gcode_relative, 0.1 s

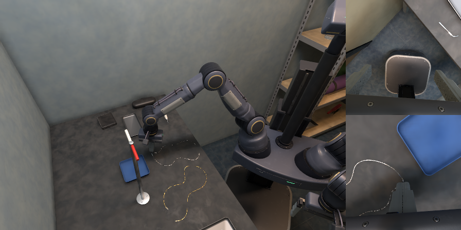R 325 -613 72, 5 -1 -100, 33 -94 3, 0. L 439 78 181, 0 0 -100, 0 -100 0, 110. Base. Camera 903 -229 964, -66 -30 -69, -41 91 0

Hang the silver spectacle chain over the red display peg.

T1 G91 G1 X-0.1 Y3.6 Z20.3 A0.0 B-1.3 C-2.2 S0.5
